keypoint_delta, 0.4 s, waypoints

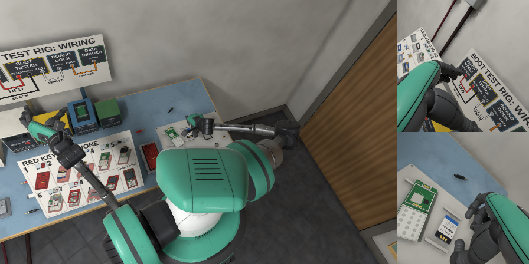R 111 1280 759, 2 100 3, -42 -2 91, 25, tips 16 19 106, 16 74 108, 6 43 75, -10 40 66, -21 39 60. L -406 866 556, -12 27 96, 99 4 11, 96, tips 15 12 123, 21 -106 124, 4 -106 125, -13 -107 122, -28 -104 102. Base. Camera 1326, 10 86 50, 99 -11 0

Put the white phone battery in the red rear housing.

R492500508470499487536501490t500500500i500500500m500500500r500500500l500500500 L500500500 B500500500
